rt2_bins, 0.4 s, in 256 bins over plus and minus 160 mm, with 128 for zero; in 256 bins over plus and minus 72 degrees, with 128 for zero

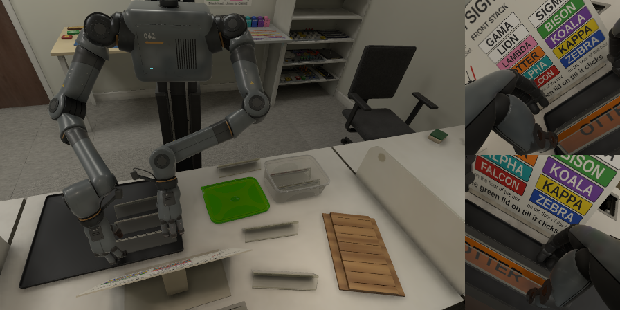R 591 -195 36, -30 16 -94, 95 15 -28, 43, tips 16 17 124, 26 77 125, 6 76 125, -13 40 66. L 574 -39 91, -2 0 -100, -99 -16 2, 40, tips 17 -19 124, 26 -75 124, 6 -75 124, -15 -75 121. Base. Camera 1027 47 814, -72 16 -68, 16 99 7

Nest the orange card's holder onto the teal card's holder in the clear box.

0 128 128 128 128 128 128 141 128 128 128 128 128 128 128 128 128 128 128 128 135 125 114 128 129 128 150 128 128 128 128 128 128 128 128 128 128 128 128 128 128 128
